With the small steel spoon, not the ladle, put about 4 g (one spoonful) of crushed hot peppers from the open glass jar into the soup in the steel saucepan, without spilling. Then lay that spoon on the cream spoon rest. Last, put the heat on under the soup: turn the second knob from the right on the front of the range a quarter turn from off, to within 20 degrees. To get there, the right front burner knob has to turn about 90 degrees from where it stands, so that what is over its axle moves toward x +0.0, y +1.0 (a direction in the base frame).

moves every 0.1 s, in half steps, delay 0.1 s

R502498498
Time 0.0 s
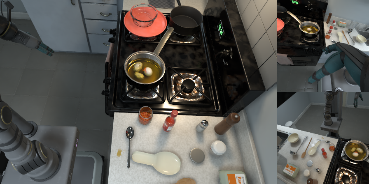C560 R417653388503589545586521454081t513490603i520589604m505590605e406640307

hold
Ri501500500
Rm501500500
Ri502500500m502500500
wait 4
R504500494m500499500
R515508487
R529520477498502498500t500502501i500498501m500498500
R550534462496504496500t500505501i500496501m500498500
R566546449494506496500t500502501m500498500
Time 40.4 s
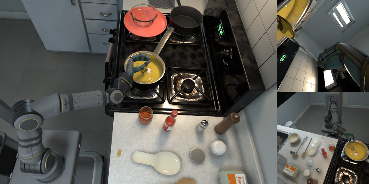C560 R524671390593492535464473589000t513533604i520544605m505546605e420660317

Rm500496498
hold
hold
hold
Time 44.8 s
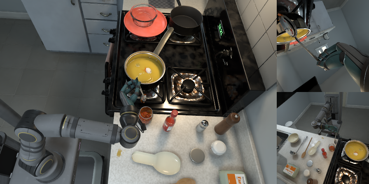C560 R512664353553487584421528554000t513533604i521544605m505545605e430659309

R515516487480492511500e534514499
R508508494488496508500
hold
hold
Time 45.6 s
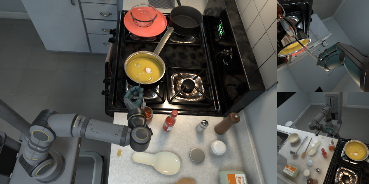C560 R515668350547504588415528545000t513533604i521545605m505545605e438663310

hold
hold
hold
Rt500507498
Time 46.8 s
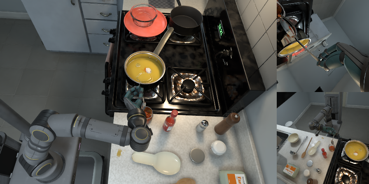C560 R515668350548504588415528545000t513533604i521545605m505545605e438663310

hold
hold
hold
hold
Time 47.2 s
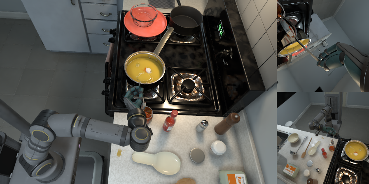C560 R515668350548504588415528545000t513533604i521545605m505545605e438663310

hold
hold
hold
hold
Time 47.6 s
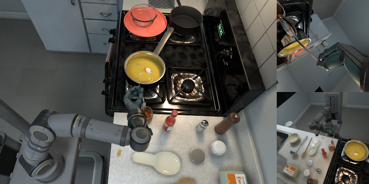C560 R515668350548504588415528545000t513533604i521545605m505545605e438663310

hold
hold
hold
hold
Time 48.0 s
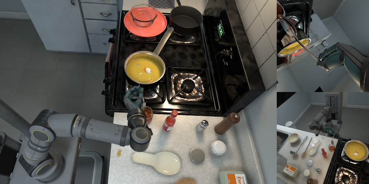C560 R515668350548504588415528545000t513533604i521545605m505545605e438663310

hold
hold
hold
hold
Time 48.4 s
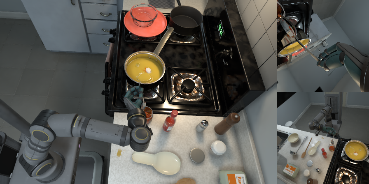C560 R515668350548504588415528545000t513533604i521545605m505545605e438663310

hold
hold
hold
hold
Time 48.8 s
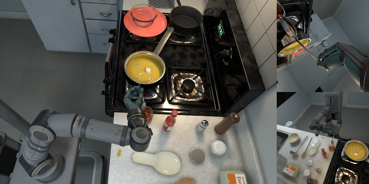C560 R515668350548504588415528545000t513533604i521545605m505545605e438663310

hold
hold
hold
hold
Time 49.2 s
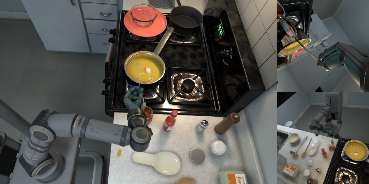C560 R515668350548504588415528545000t513533604i521545605m505545605e438663310

hold
hold
hold
hold
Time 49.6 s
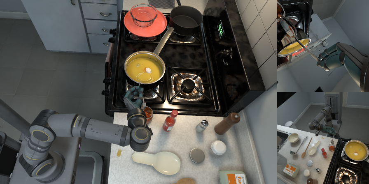C560 R515668350548504588415528545000t513533604i521545605m505545605e438663310

hold
R500510498500502498500
R500522498502504496500
R500538496504504496500e486492487
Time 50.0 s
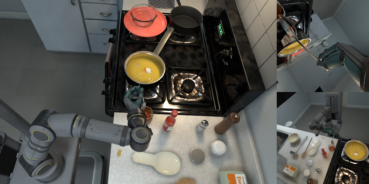C560 R515668350548503588415529545000t513533604i521545605m505545605e437662310

R502548494508504500500
R506552492510504506500
R510554492510502510500
R510550492508502512500e518506497
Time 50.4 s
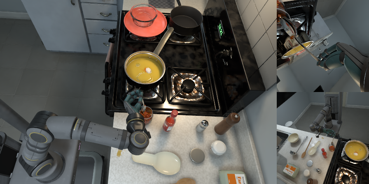C560 R515676350550500587417527548000t513533604i521545605m505545605e436662308

R508546494508500512500e518508497
R504540494506500510500e514504491
R502536496504500506500e512504492
R500532498500500500500
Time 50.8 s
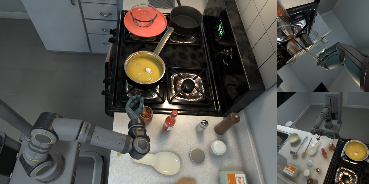C560 R517684349550499586415519550000t513533604i520544605m505545605e439663308

R498528500494500492500
R492520504487500481500
R490514506481500473500
R488508508479500467500
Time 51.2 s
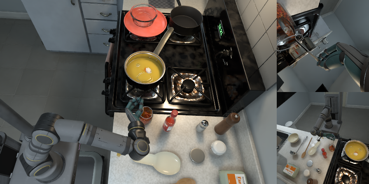C560 R516690349550499586416523549000t513533604i520544605m505545605e439663307

R488508508477500465500
R488508506475500463500
R486510507475500463500
R486512507477500465500t500508497i498495498m500499499
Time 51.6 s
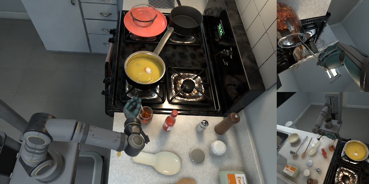C560 R514691351551500586423546545000t513533604i521545606m505544605e434660306

R486516507477500465500
R486516507477500467500
R484516509477500467500
R484510511477500467500
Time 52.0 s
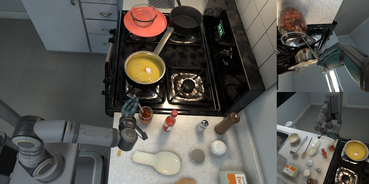C560 R512694352551502586435567537000t513534604i520546606m505545604e427657302

R482506511477500467500
R475502513477500467500
R471502517479500467500
R469502519479500467500
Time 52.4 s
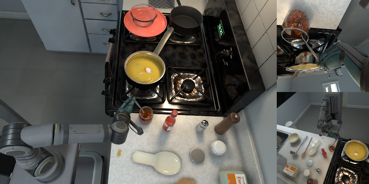C560 R508696354551503586450583527000t513534604i520546606m505545605e420655295

R469502519477500467500
R469500519477500467500
R469498519479500467500t499507498
R471496519479500469500
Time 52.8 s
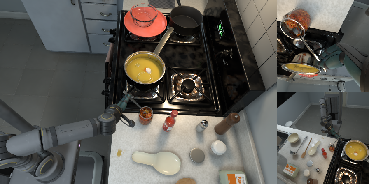C560 R503696358552504585468594515000t513534604i520546606m505545605e413655286

R473494517479500469500
R475498515479500469500
R480506511481500469500
R486516509481500471500
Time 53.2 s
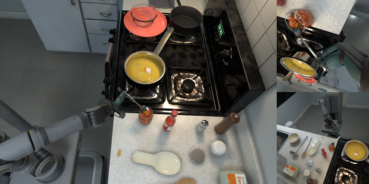C560 R498696361553505585487599503000t513534604i520546606m505545605e409656281

R490524508481500471500
R492528506481500471500
R494530504481500471500
R496532502481500471500
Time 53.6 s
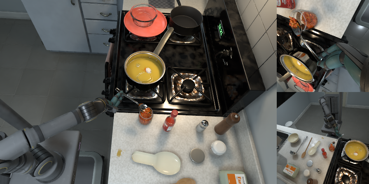C560 R495699363553505584505599491000t513534604i520546606m505545605e406656280

R498532500481500471500
R500532498481500469500
R502528498481500471500
R502524498483500475500
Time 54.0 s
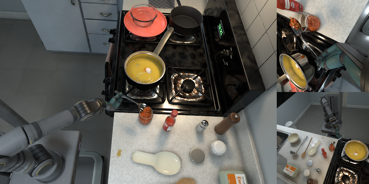C560 R495705363554505584522595480000t513534604i520546606m505545605e403656283

R502520498487500481500
R502512496492500488500
Rt499507497i499493497m500499500
R502500498
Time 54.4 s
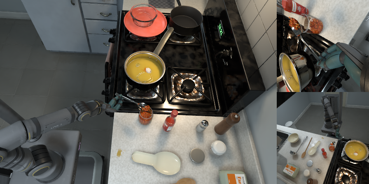C560 R495709363555505583534590472000t513534604i520546606m505545605e401655287

hold
hold
hold
hold
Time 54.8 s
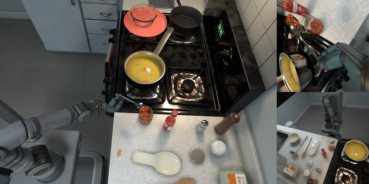C560 R495709363555505583535589471000t513534604i520545605m506545605e401655288

hold
hold
hold
hold
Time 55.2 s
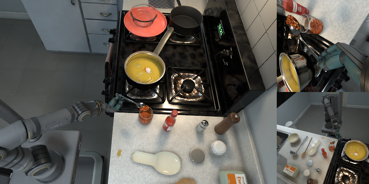C560 R495709363555505583535589471000t513534604i520545605m506545605e401655288

hold
hold
hold
hold
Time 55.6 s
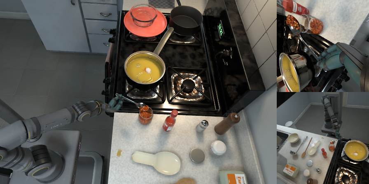C560 R495709363555505583535589472000t513534604i520545605m506545605e401655288

hold
hold
hold
hold
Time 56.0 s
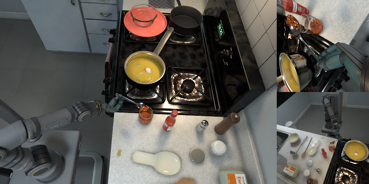C560 R495709363555505583535589472000t513534604i520545605m506545605e401655288

hold
hold
hold
hold
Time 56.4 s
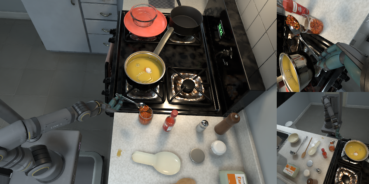C560 R495709363555505583535589472000t513534604i520545605m506545605e401655288

hold
hold
hold
hold
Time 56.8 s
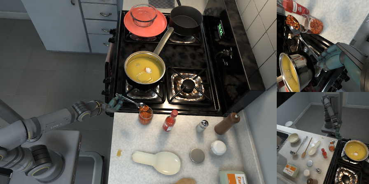C560 R495709363555505583535589472000t513534604i520545605m506545605e401655288

hold
hold
hold
hold
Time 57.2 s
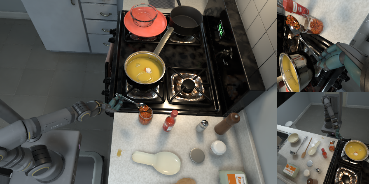C560 R495709363555505583535589472000t513534604i520545605m506545605e401655288

hold
hold
hold
hold
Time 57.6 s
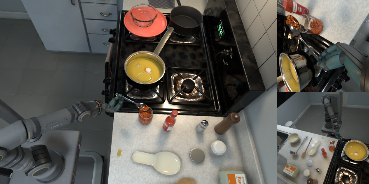C560 R495709363555505583535589472000t513534604i520545605m506545605e401655288

hold
hold
hold
hold
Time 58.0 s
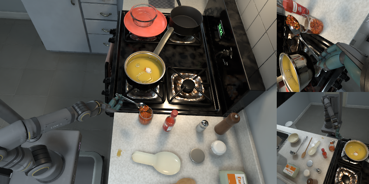C560 R495709363555505583535589472000t513534604i520545605m506545605e401655288

hold
hold
hold
hold
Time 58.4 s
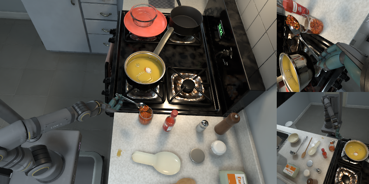C560 R495709363555505583535589472000t513534604i520545605m506545605e401655288

hold
hold
Rt500507498i498494498
hold
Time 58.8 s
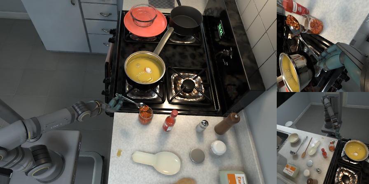C560 R495709363555505583535589472000t513534604i520545605m506545605e401655288

hold
hold
hold
hold
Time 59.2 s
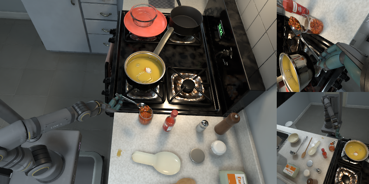C560 R495709363555505583535589472000t513534604i520546606m506545605e401655288

hold
hold
R502490502500498502500
R500480506498496502500
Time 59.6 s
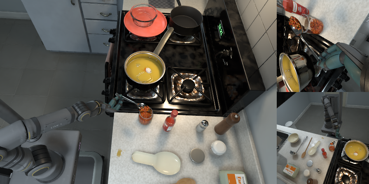C560 R495709363555505583535589472000t513534604i520546606m506545605e401655288

R500466512496490502500
R497456516494488504500
R499448528496486504500
R499446538496484504500
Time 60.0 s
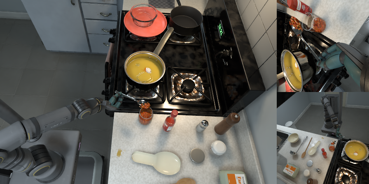C560 R494704365551508586535589471000t513534604i520546606m506545605e402655286

R500448552498482502500
R498450562498482500500
R497456572500482500500
R495464578500482500500
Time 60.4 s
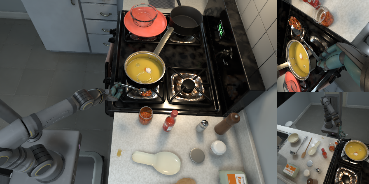C560 R494695374542510590536589473000t513534604i520546606m506545605e405655287

R497476582502484500500
R495488586502486502500
R497494586504488502500
R495496582506488506500
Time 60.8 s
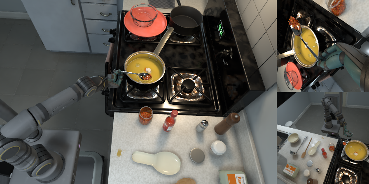C560 R493690388533510594538589477000t513534604i520546606m506545605e412654294

R499492566512492510500
R502488548519498517500
R507482530525504525500
R509478520529506529500
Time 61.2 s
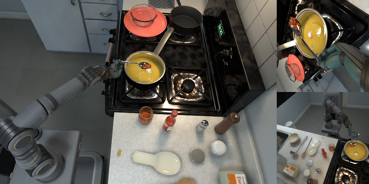C560 R492689401528507596534593484000t513534604i520546606m506545605e418655301

R509476516531506531500
R509476514533506531500
R510476512533508533500
R510476512533508533500
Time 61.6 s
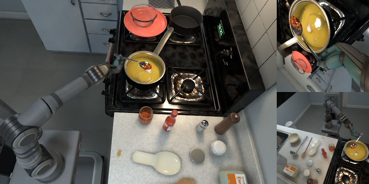C560 R493685405531495595516599500000t513534604i520546606m506545605e420656303

R509476514533508533500
R509476514533508531500
R512476512533508533500
R512478510533506531500
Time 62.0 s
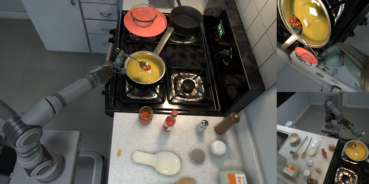C560 R495681408538483591496598519000t513534604i520546606m506545605e422656304

R514478503533506533500
R518480495533506531500
R523482487533504533500
R525484481533504533500
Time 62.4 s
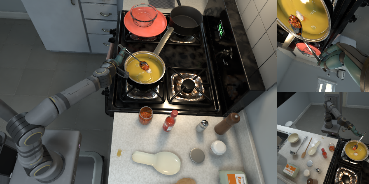C560 R498677409546475585478590538000t513534604i520546606m506545605e424657304

R525486479533504533500
R525486479533504531500
R525484479533504531500
R527484481533504531500
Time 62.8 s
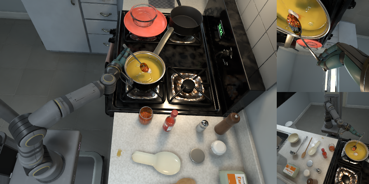C560 R502675405554469578463574556000t513534604i520545605m506545605e426657304

R525484479533504533500
R525486479533504533500
R525484479533504533500
R525484481535504533500
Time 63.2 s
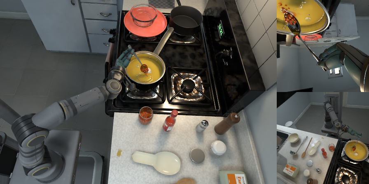C560 R507672402562465570452553569000t513534604i520545605m506545605e428658304

R525486479535504531500
R525490477535504531500
R527496475533506531500
R527502473533506531500
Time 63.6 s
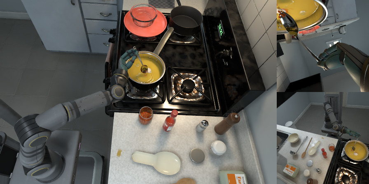C560 R511670398571465561446528579000t512534604i520545605m506546605e429658304

R527506471533506531500e506504508
R527508471535506531500
R527510471535506531500
R529510471535506531500
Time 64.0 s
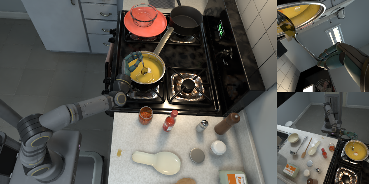C560 R516671394579468552446501584000t512534604i520544605m506546606e430659305

R529510469533506531500
R527508469533506531500t501507498i500497499m499497499
R527508469533508529500
R525510473533506529500
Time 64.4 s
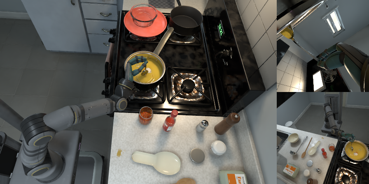C560 R521673388587475543451474583000t512534604i520544605m506547606e432659305

R523508477527506523500
R517506481519504519500
R510502488512502510500
hold
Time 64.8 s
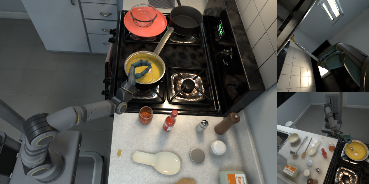C560 R525674384592482536460453579000t512534604i520544605m505547606e434660306

hold
R500498498t502507498m500496498
hold
hold
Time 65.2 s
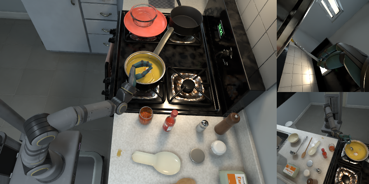C560 R526675384592483535461450577000t512534604i520544605m505547606e434660306

hold
hold
hold
hold
